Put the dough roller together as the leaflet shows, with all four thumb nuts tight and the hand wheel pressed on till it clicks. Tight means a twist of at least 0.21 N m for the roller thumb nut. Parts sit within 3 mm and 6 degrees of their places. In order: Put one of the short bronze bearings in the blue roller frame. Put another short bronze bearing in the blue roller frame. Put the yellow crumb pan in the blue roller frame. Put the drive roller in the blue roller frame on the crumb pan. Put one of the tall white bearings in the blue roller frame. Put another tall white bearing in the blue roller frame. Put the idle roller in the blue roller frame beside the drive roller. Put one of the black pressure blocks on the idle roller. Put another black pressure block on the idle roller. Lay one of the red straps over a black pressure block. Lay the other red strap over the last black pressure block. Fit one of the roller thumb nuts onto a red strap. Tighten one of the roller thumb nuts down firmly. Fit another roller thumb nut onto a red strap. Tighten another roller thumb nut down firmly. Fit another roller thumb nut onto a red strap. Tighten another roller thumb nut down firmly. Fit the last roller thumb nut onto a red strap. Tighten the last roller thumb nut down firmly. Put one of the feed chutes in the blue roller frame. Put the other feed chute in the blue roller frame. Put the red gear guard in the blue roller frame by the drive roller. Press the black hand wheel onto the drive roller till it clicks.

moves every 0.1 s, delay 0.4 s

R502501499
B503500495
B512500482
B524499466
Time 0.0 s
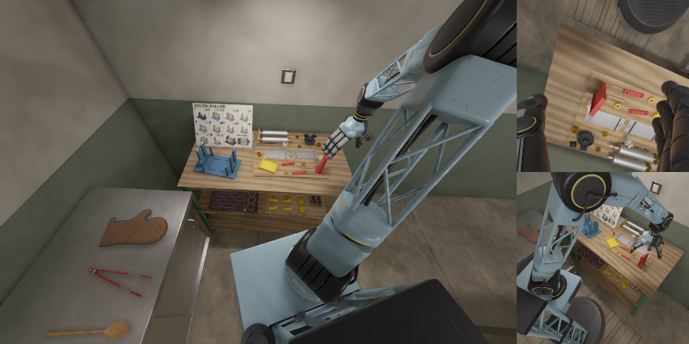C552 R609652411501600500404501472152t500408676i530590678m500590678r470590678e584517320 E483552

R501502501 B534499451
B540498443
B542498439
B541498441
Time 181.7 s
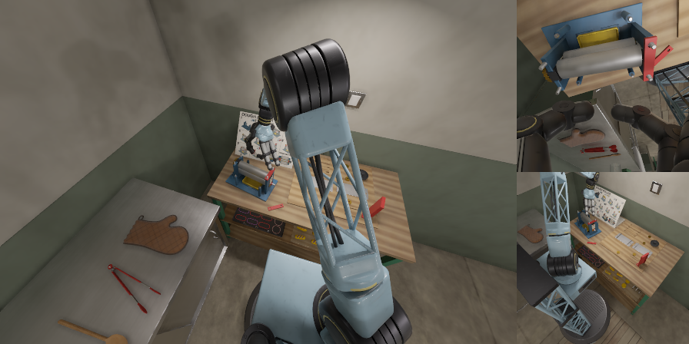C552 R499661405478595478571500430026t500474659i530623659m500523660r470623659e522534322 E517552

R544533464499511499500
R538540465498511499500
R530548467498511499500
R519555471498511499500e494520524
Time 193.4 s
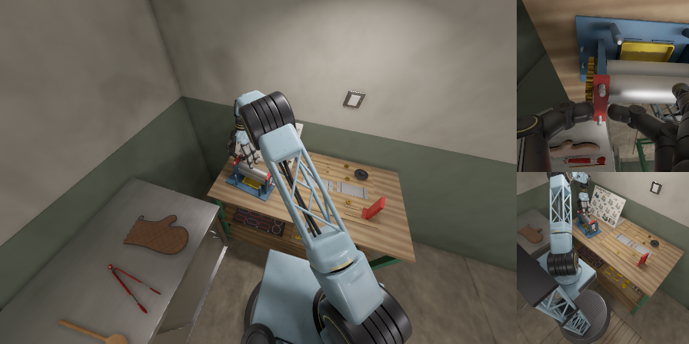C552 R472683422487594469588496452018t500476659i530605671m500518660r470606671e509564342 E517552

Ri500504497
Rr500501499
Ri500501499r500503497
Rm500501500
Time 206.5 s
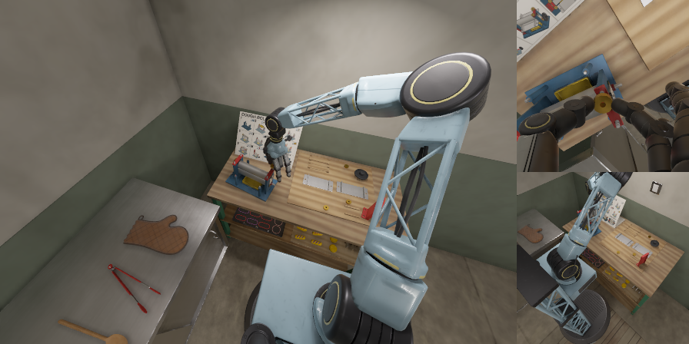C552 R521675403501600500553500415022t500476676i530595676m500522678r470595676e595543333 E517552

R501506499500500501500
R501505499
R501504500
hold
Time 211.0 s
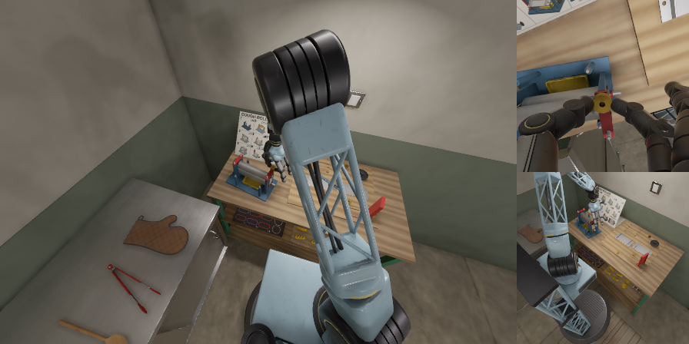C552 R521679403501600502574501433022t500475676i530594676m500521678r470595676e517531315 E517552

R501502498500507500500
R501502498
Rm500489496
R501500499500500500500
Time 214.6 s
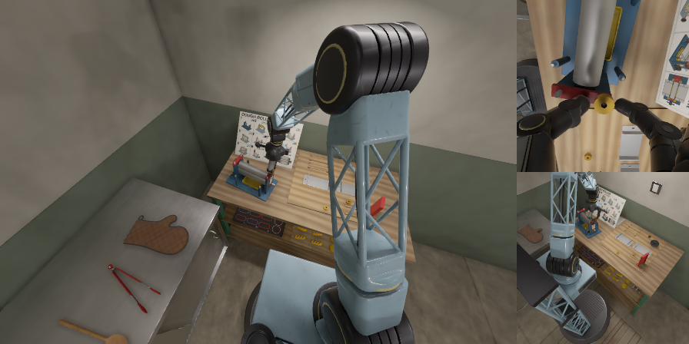C552 R521680403501600501526499596035t500469676i530623658m500527678r470624657e544528322 E517552

R501501499500451500500
R501501499500451500500
R501501499500451500500
R501501500500451500500
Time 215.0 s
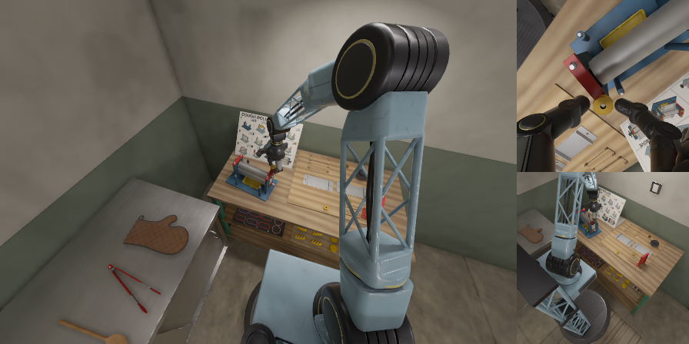C552 R521680403500600501454500589035t500469676i530624657m500527678r470624657e553529324 E517552

R501500500499451500500
R501500499499451500500
R501502499500451500500
R501501499500451500500
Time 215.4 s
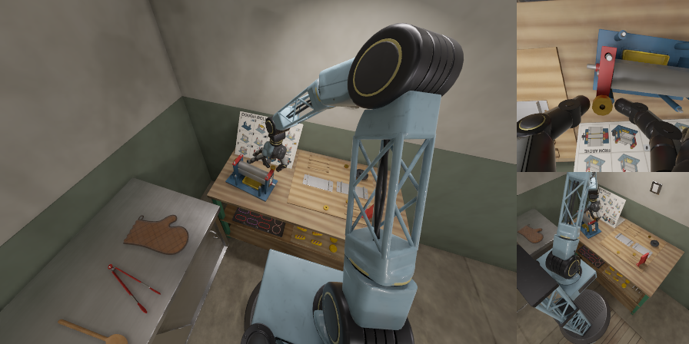C552 R521680403500600500406500534035t500469676i530624657m500527678r470624657e563530326 E517552

R501501499500451500500
R501501499499451500500
R501501499499452500500
R501501499500453501500
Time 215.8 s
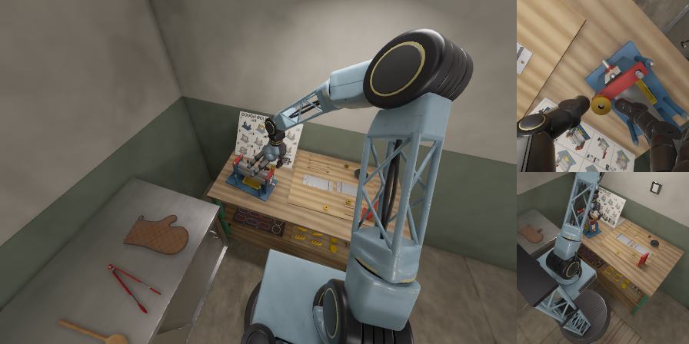C552 R521680403501600500408501461035t500469676i530624657m500527678r470624657e572533329 E517552

R502501499500453501500
R502501499500453500500
R502501499500454500500
R501501499500458500500
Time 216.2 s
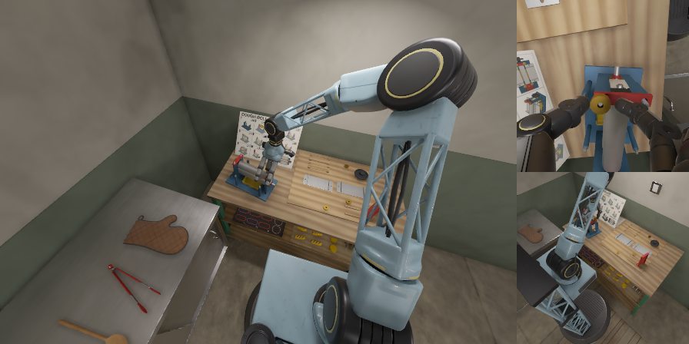C552 R520680402501600500458501409035t500469676i530624657m500527678r470624657e581538332 E517552

R502500499500465500500
R501500500500479500500
hold
R501501500500499500500
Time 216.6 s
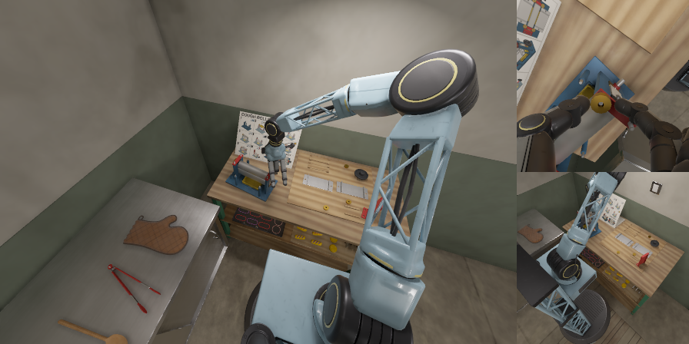C552 R521680402501600501527500404035t500469676i530624657m500527678r470624657e591543334 E517552

hold
hold
hold
hold
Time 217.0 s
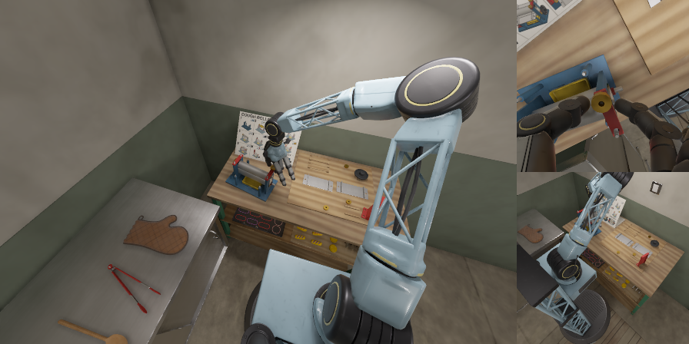C552 R521680402501600501558500419035t500469676i530624657m500527678r470624657e595546335 E517552

hold
R502500498
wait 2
R501501500
hold
R501500501500501501500t500503500m500498500
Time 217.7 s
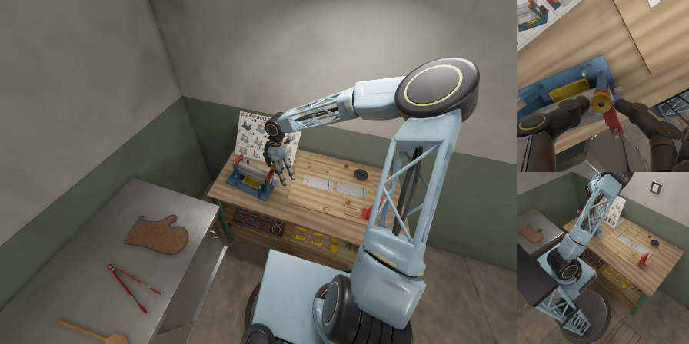C552 R521680402501600501558500419035t500469676i530624657m500527678r470624657e595546335 E517552

R501500502500502501500t500505500m500496500
R502500502500502501500t500505500
R502500501500502500500t500505500m500496500
R501500500500504500500t500501500m500496500
R501501500500506500500t500502499m500497499r500499501
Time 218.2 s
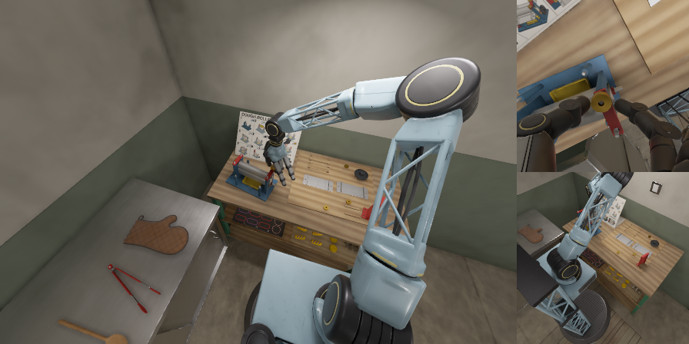C552 R521680402501600501557500418032t500471676i530624657m500526678r470624657e596546335 E517552

R501501500500511500500t500505498i500495505m500493497r500496504
R501500500500519500500t500507498i500493506m500491497r500493506
R501500500500528500500t500507498i500493506m500490497r500492506
R501500500500538500500t500507498i500492506m500489497r500492506
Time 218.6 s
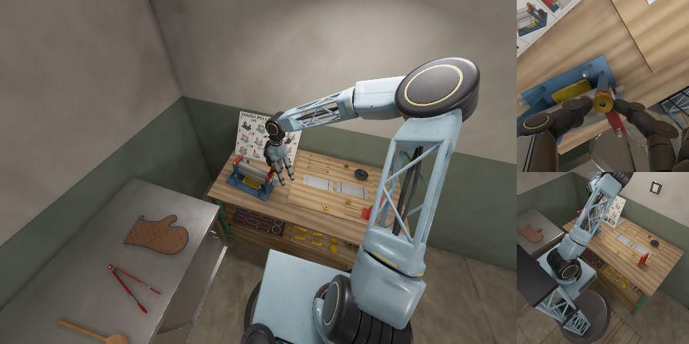C552 R521679403500600501553500415027t500474676i530624657m500524678r470624657e595546335 E517552

R501500500500544500500t500508497i500492506m500488496r500492506
R501500500500547500500i500492506r500492505
R501500500500548500500i500492505r500492505
R501500500500549500500i500493505r500492505
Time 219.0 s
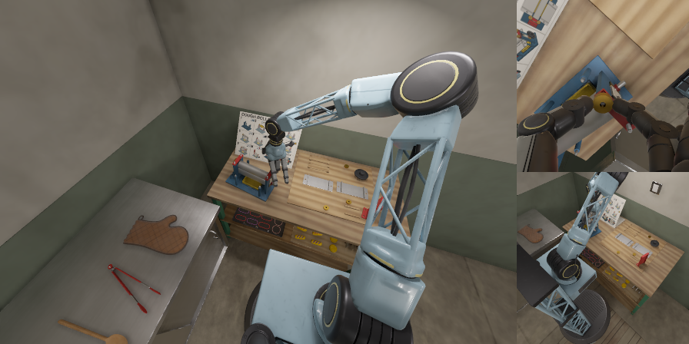C552 R521680403501600500522500402025t500475676i530618663m500523678r470617663e591543334 E517552

R501500499500549500500i500495503r500492505
R501499499500548500500i500496502r500492505
R501500500500548500500i500500499r500492504
R502500500500549500500i500498501
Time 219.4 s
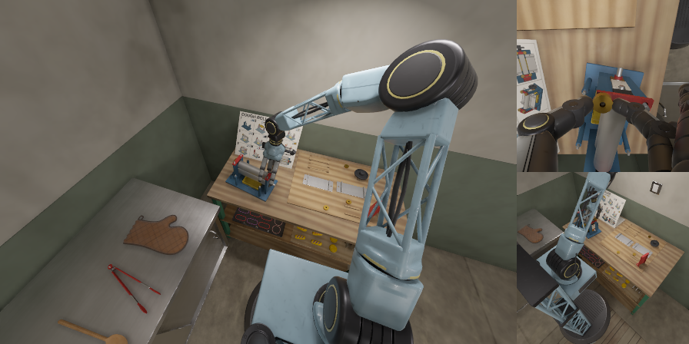C552 R520680403501600500453500412024t500475676i530607670m500522677r470607670e582538332 E517552

R502500499500549500500i500496502
R501499499500548500500i500494503r500498501
R501499499500549500500
R501500499500550501500
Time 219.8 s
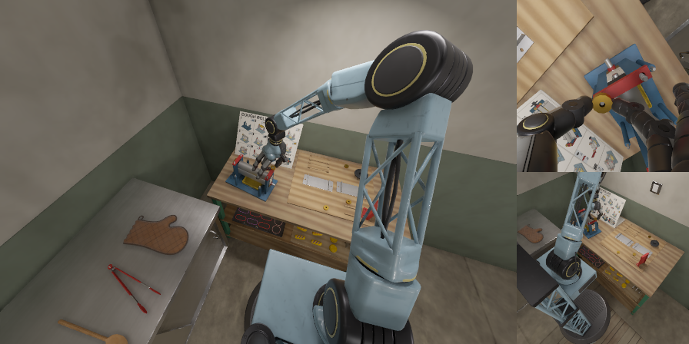C552 R521680404500600500406500466024t500474676i530604672m500522677r470598675e572534329 E517552

R501500499500551501500i500497501
R501499499500551500500
R501500499500550500500i500497501
R501500499500550500500
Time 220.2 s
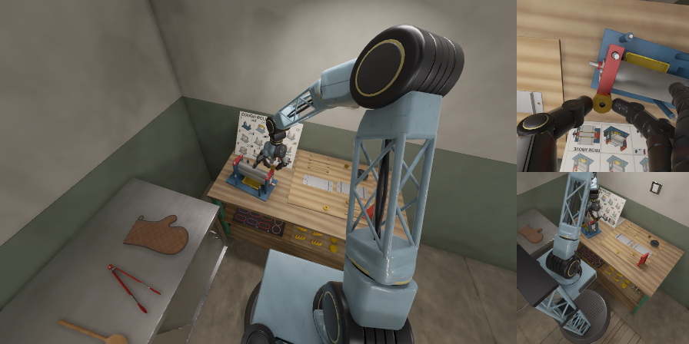C552 R521680404500600500408500539025t500474676i530598675m500522677r470595676e563531327 E517552

R501499499500551500500
R500499499500551500500
R500499499500550500500
R501500499500550500500
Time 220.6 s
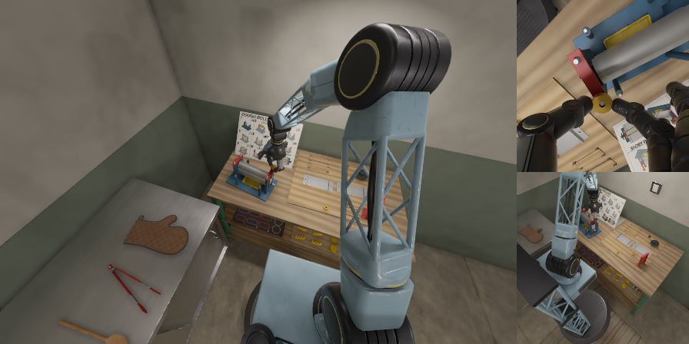C552 R522680404499600501460499592025t500474676i530595676m500522677r470595676e554529324 E517552

R500500499500549500500
R500499500500548500500
R500499500500548500500
R500499500500549500500
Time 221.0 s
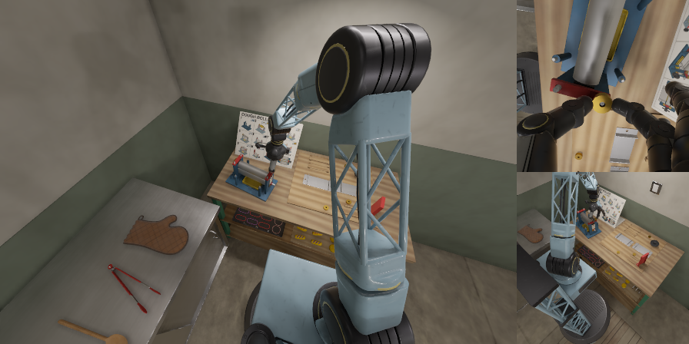C552 R522680403499600501535500594025t500474676i530595676m500522677r470595676e544528322 E517552

R500499500500549500500
R500499500500548500500
R500499500500548500500
R501500500500548500500
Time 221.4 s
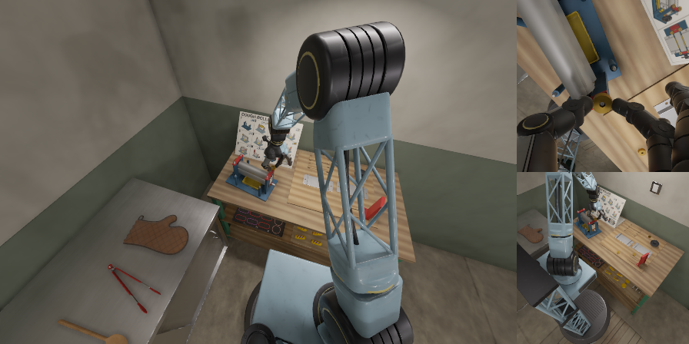C552 R521679403500600501589500546025t500474676i530595676m500522677r470595676e535528320 E517552

R501500500500548500500
R501499500500549499500
R501499500500549499500
R501500500500548500500
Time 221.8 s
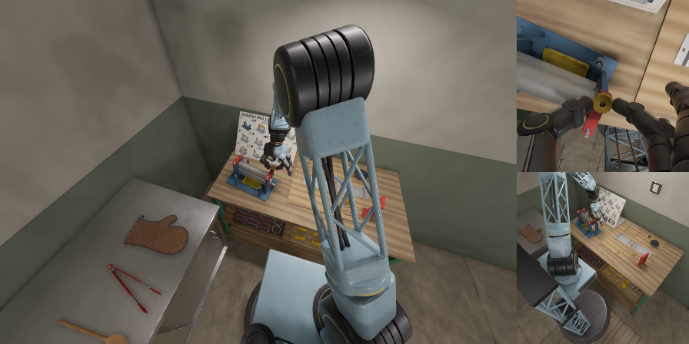C552 R521679403500600501597500475025t500474676i530595676m500523678r470595676e525529317 E517552

R501499500500546500500
R501499500500541500500
R501499500500532500500
R502499500500517500500e478512498
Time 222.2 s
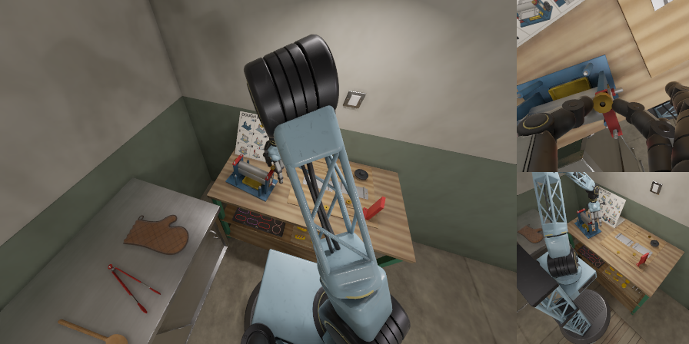C552 R521679403501600500555500417025t500474676i530595676m500522678r470595676e515532315 E517552

hold
hold
hold
Rt500506499m500492498
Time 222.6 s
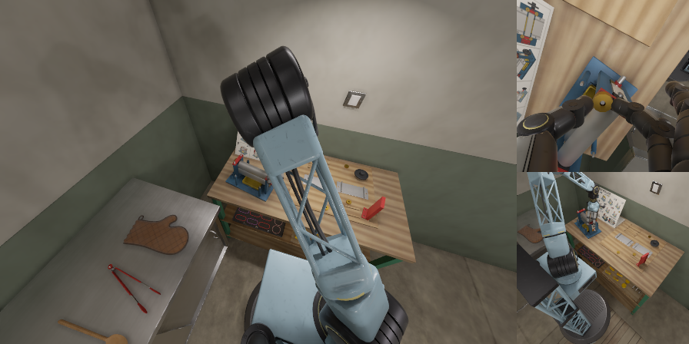C552 R521679403500600500504500400024t500474675i530595676m500522677r470595676e507536314 E517552

R502500499500498500500t500501500m500498500
R502500499500494500500t500499500m500501500
R502500499500488500500
R502500499500479500500t500499499m500501499
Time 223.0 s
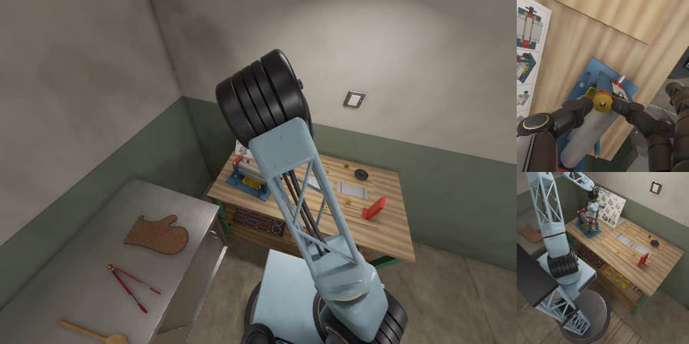C552 R521679403500600500502500400024t500474675i530595676m500522677r470595676e505536314 E517552

R502501499500465500500
R502501499500455500500t500497500m500502500
R502501500500451500500t500498500i500502499r500502499
R502501500500451500500i500515492m500503500r500516492
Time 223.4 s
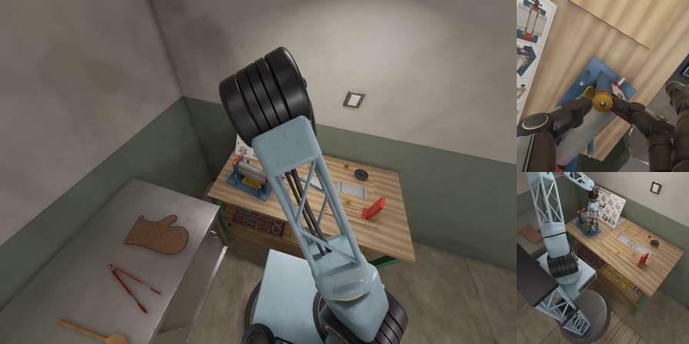C552 R521679403501600500515500401028t500473676i530595676m500524678r470595676e506536314 E517552

R502500500500451501500t500499500i500517491m500502500r500520488
R502500499500451501500i500516490r500520487
R502501500500451501500i500515489r500511491
R501501500500451500500i500513490r500510492
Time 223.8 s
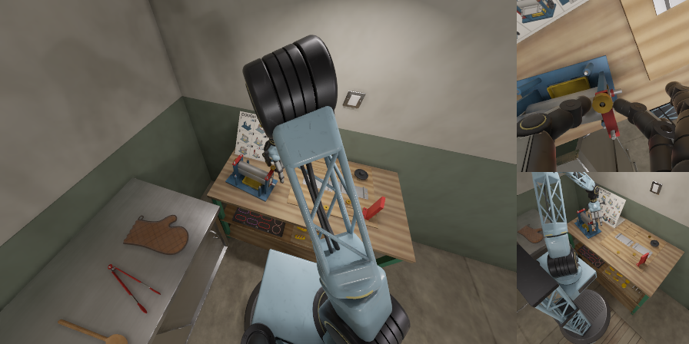C552 R521679403501600501573500432031t500471675i530596676m500526678r470596676e515532315 E517552

R502500500500451500500r500509492
R502500500500451501500i500505496r500508493
R502501500500451501500r500505496
R502501500500451500500r500504496
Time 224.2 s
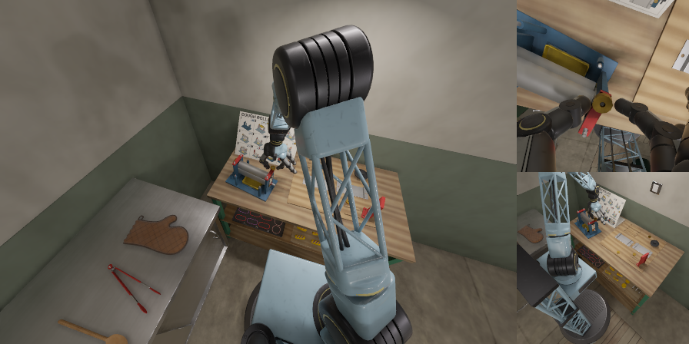C552 R521679403500600501600500499033t500471675i530617663m500527677r470617664e525529318 E517552

R501500500500451500500r500501499
R501500500500451501500
R502501500500451501500
R502501501500451500500
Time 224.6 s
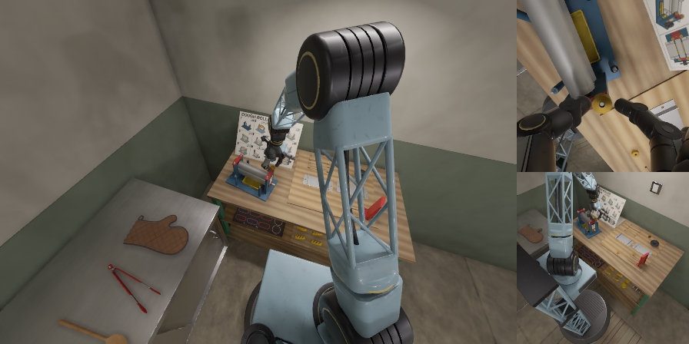C552 R521679403500600501580499560033t500470675i530624657m500527677r470623658e535528320 E517552

R500501500500451500500
R500501500500451500500
R501501500500451500500
R501500500499451500500
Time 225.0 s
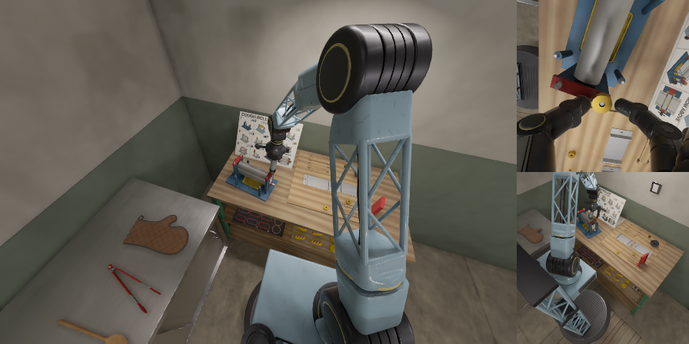C552 R521679403500600501509499600033t500470675i530624657m500527677r470625657e544528322 E517552

R501500500499451500500
R501501500500451501500
R501501499500451501500
R501501499500452500500
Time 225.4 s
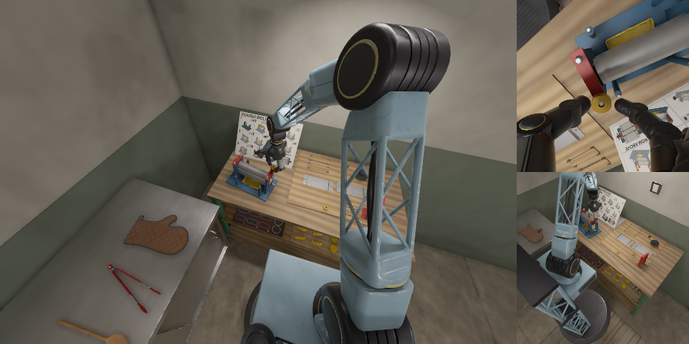C552 R521679404500600501446499584033t500470675i530624657m500527677r470624657e553529324 E517552

R500501499500452500500
R500501500500451500500
R501501499500451500500
R502500499500451500500
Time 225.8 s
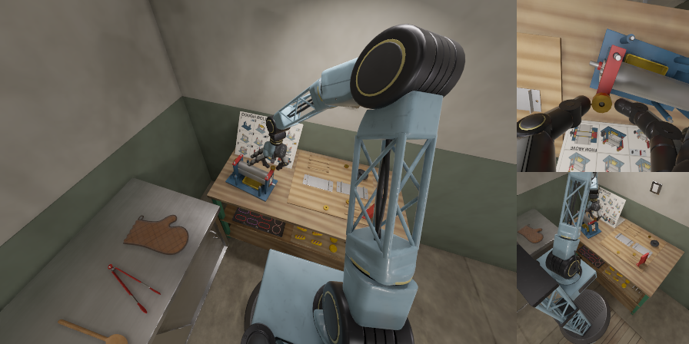C552 R521679404500600500401500517033t500470675i530624657m500527677r470624657e563531327 E517552

R501501499500451501500
R501501499500451501500
R502501499500451500500
R502501499500451500500
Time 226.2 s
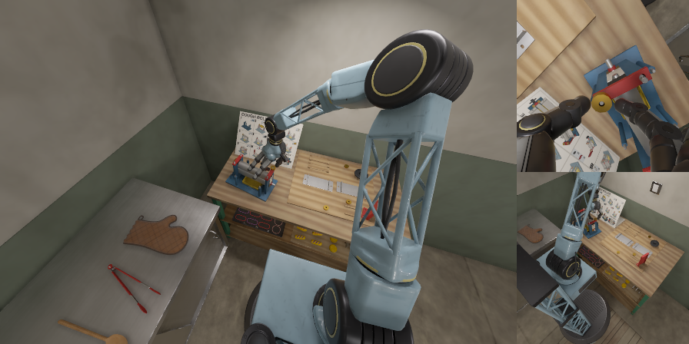C552 R520679403501600500416501446033t500470675i530624657m500527677r470624657e572533329 E517552

R501501499500452500500
R502501499500453500500
R502501499500457500500
R501501499500462500500
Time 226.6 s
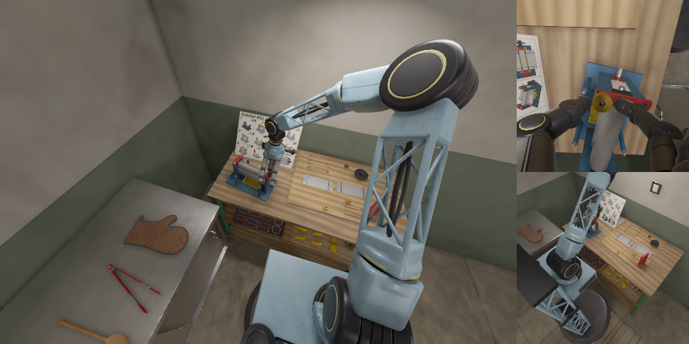C552 R521679403501600500475500403033t500470675i530624657m500527677r470624657e582538332 E517552

R501501499500474500500
R501501499500489501500
hold
hold
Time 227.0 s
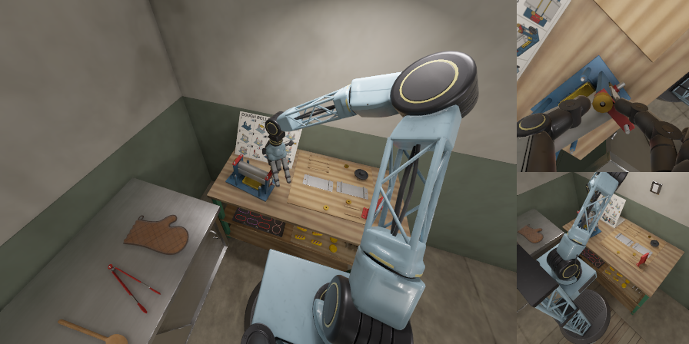C552 R521679403501600500541500409033t500470675i530624657m500527677r470624657e591543334 E517552

R501500500500501500500t500501500m500499500
R502500499500502500500t500504500m500496500
R502500499500502500500
R502500499500503500500t500504500m500496500
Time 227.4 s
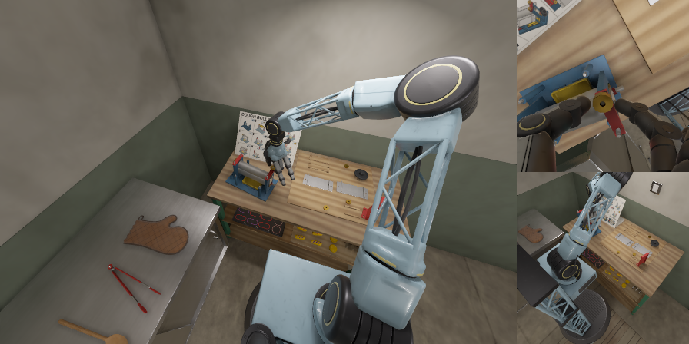C552 R521680403500600501556500417033t500470675i530624657m500527677r470624657e594546335 E517552

R501500500500503500500t500499500m500496500
R502501500500505500500
R502501500500509500500t500501500m500500501
R501500500500516500500t500505499i500498502m500495498r500498502
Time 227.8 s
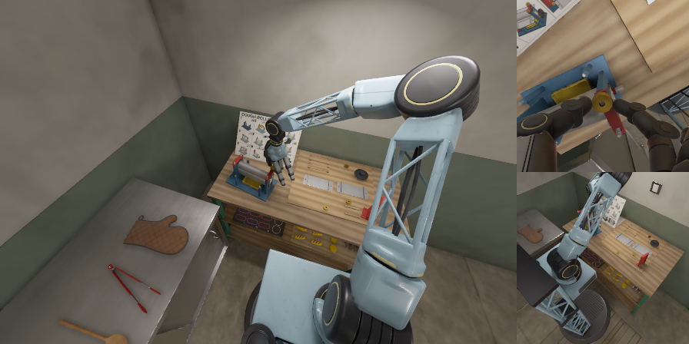C552 R521679403500600501554500416027t500473676i530624657m500524677r470624657e594545335 E517552

R500500500500525500500t500508498i500493506m500491497r500494505
R500501499500536500500t500509497m500488495r500493506
R501500499500543500500i500492506r500492506
R501500500500546500500t500508498i500492506m500488496r500492506
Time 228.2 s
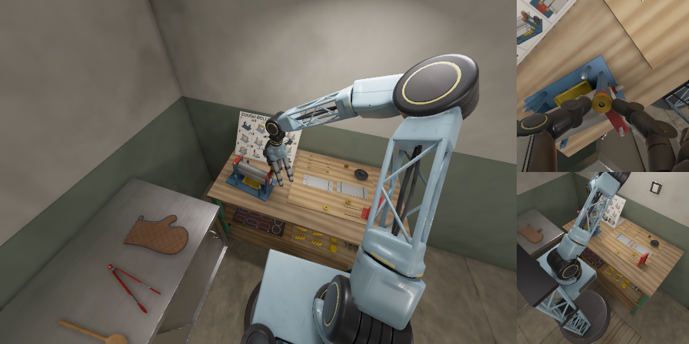C552 R521679403501600500547500412026t500472676i530624657m500522678r470624657e593544335 E517552

R501500500500548500500i500492506r500492506
R501500500500549500500i500492505r500492505
R501500500500549500500i500492505r500492505
R501500500500548500500i500492505r500492505
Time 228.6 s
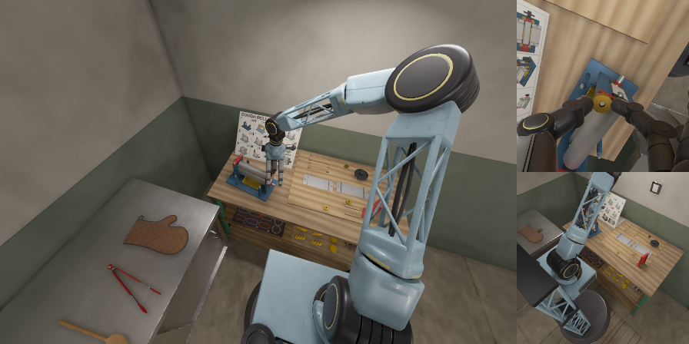C552 R521680403501600500499500400023t500475675i530617663m500521677r470617663e586540333 E517552

R501500500500548500500i500492505r500492504
R502500500500548500500
R502500500500549500500
R502500500500550500500i500498501r500495502
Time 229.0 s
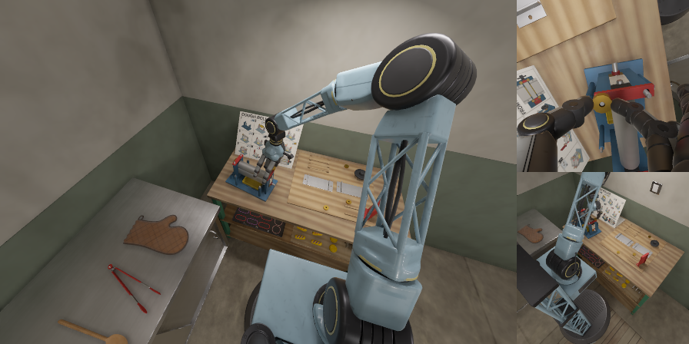C552 R521680403500600500426500433023t500475676i530606671m500521677r470606671e576535330 E517552

R502500500500551500500
R502500500500551500500
R502500500500551500500
R502500499500551500500
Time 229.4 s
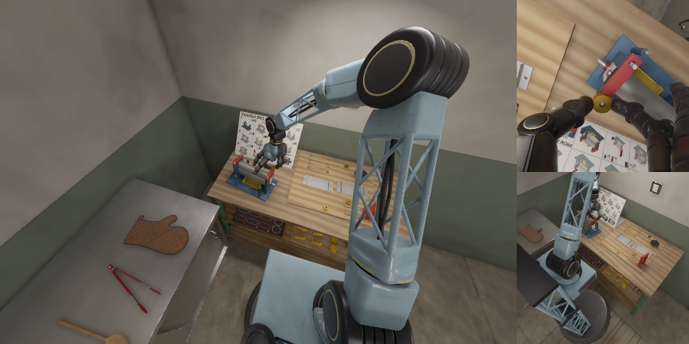C552 R521679403500600500400500500023t500475676i530600675m500521677r470599674e567532328 E517552

R502500499500550500500
R502500499501550500500
R502500499501551500500
R502500499500551500500
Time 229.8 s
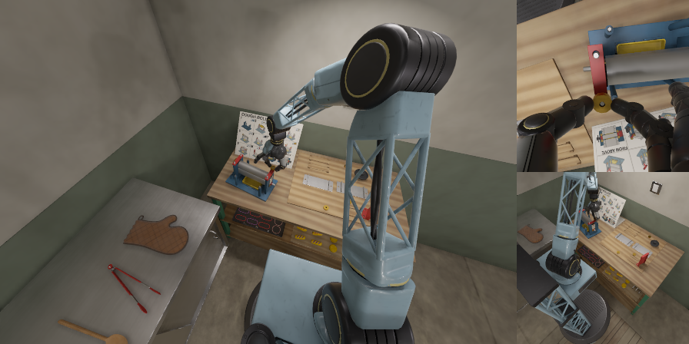C552 R521679404500600500428500570023t500475676i530599675m500521677r470595676e557529325 E517552

R502500499500551500500
R502500499500550500500
R501500499500549500500
R501500499500548500500
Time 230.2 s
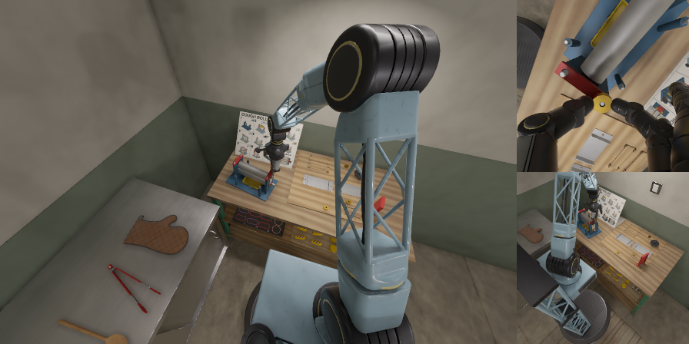C552 R521679403500600501497499600023t500475676i530599675m500521678r470595676e548528323 E517552

R501499499500548500500
R501500499500548500500
R501500499501549500500
R501499499501549499500
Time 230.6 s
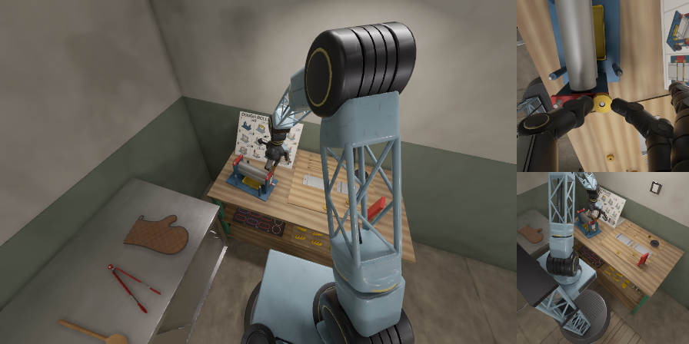C552 R522679403500600501559500581023t500475676i530599675m500521677r470595676e539528321 E517552

R501500499500548499500
R501500499500548500500
R501500499500549500500
R501500499500549500500
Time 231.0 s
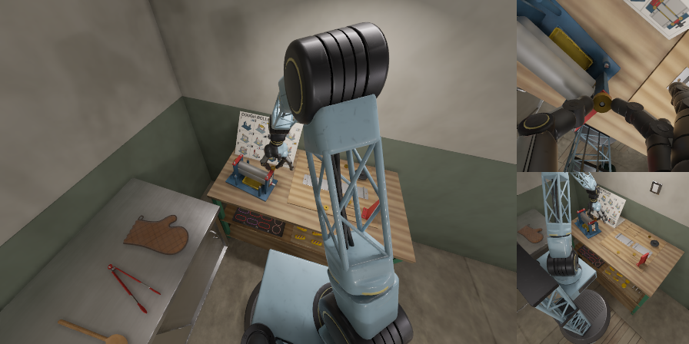C552 R521679403500600501599500512023t500475676i530599675m500521678r470595676e530529318 E517552

R501500500500548500500
R501500500500548500500
R501499500500547500500
R501499500500542499500
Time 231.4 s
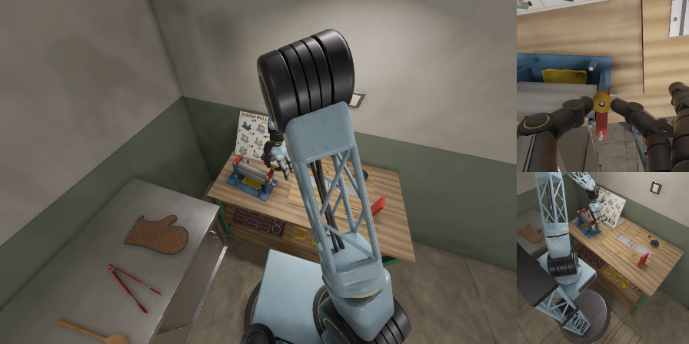C552 R521679403500600501582500442023t500475676i530599675m500521678r470595676e519531316 E517552

R501500500500535499500e467517496
R501500500500520500500
hold
hold
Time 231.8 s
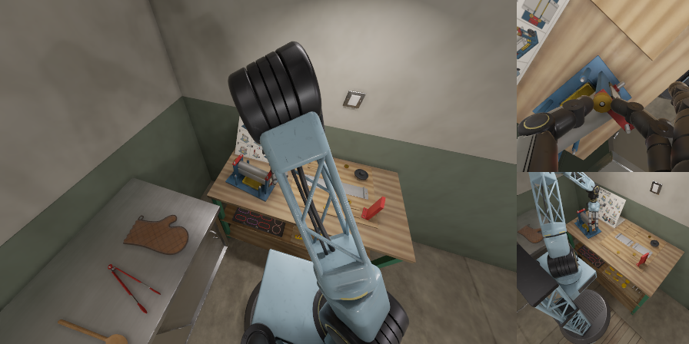C552 R521679403501600500524500403023t500475676i530599675m500521678r470595676e510534314 E517552

R501499499500500500500
hold
hold
hold
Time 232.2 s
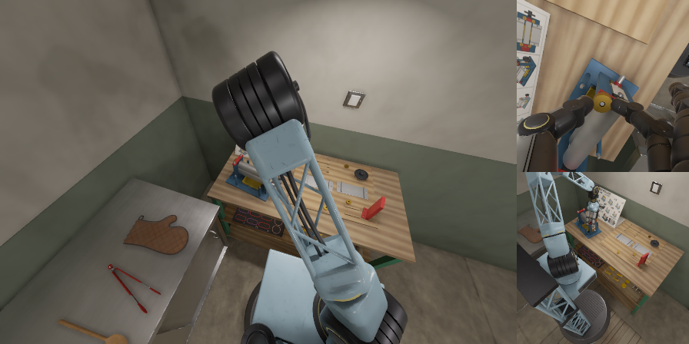C552 R521679403501600500499500400023t500475676i530599675m500521678r470595676e504537313 E517552

hold
hold
R502498499
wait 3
R501499500500499500500t500504498m500494498
R501499500500497500500t500501500m500500501
R501499499500493500500t500499500m500501500
R502500499500486500500
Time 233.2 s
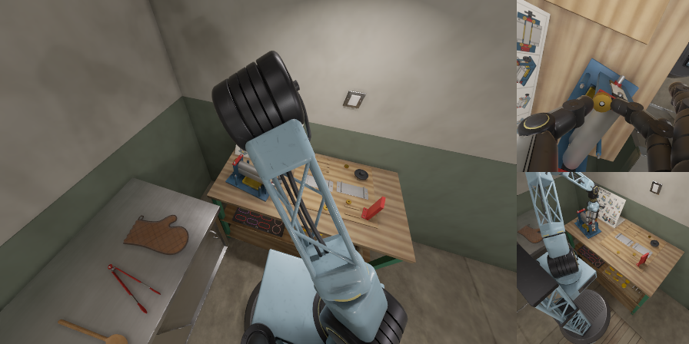C552 R521679403501600500499500400023t500475676i530599675m500521678r470595676e504537313 E517552

R502501499500475500500t500498500m500500499
R502501499500463500500t500498500m500501500
R502501499500455500500t500496500m500504500
R502500499500452500500t500496500m500504500
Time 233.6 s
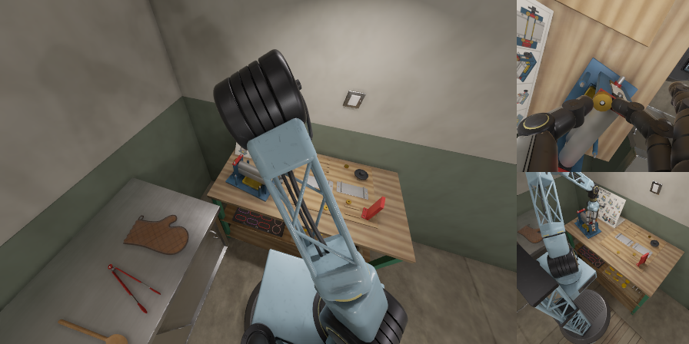C552 R521679403501600500507500400025t500474676i530599675m500523678r470595676e504536313 E517552

R502501500500451501500i500502499r500502499e512499506
R502500500499451501500t500499500i500513492m500502500r500515492
R502501500499451500500t500501500i500516490r500517491
R502501500500451500500i500515490r500516490
